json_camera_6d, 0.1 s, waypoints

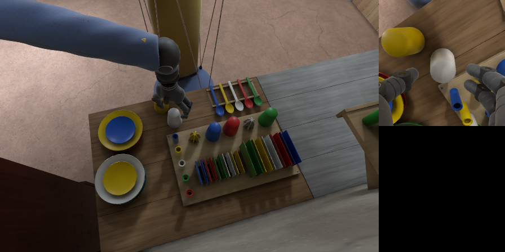R -71 -73 909, 0 40 92, 94 30 -13, 81, tips 0 -52 177, 15 51 178, -15 51 178. Base. Camera 927, 1 -39 -92
{"arm": {"position": [-0.071, -0.073, 0.909], "rotation": [0.329, -0.864, 0.380, 0.944, 0.302, -0.130], "gripper": 0.081, "thumb": [0.000, -0.052, 0.177], "index": [0.015, 0.051, 0.178], "middle": [-0.015, 0.051, 0.178]}, "base": [0.000, 0.000, 0.000]}

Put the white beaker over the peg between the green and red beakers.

{"arm": {"position": [-0.070, -0.063, 0.936], "rotation": [0.335, -0.862, 0.380, 0.942, 0.313, -0.120], "gripper": 0.058, "thumb": [0.000, -0.041, 0.177], "index": [0.015, 0.040, 0.178], "middle": [-0.015, 0.040, 0.178]}, "base": [0.000, 0.001, 0.000]}
